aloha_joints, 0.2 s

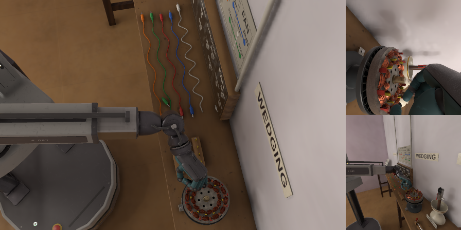R joints -43 82 92 -58 -69 30, 614 290 168, 21 -67 -71, 97 25 5, 0, tips 26 33 108, 19 60 104, 6 36 87, -9 31 78, -18 32 70. Torso joints 691. Base. Camera 694 116 1342, -22 27 -94, 77 64 0
[-0.743, 1.439, 0.092, -1.011, -1.202, 0.516, 0.00, 0.026, 0.033, 0.108, 0.019, 0.060, 0.104, 0.006, 0.036, 0.087, -0.009, 0.031, 0.078, -0.018, 0.032, 0.070, 0.691, 0.000, 0.000, 0.000]

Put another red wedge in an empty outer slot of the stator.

[-0.822, 1.434, 0.066, -1.028, -1.173, 0.501, 0.00, 0.018, 0.036, 0.105, 0.019, 0.059, 0.103, 0.006, 0.036, 0.086, -0.009, 0.031, 0.078, -0.018, 0.032, 0.070, 0.691, 0.000, 0.000, 0.000]
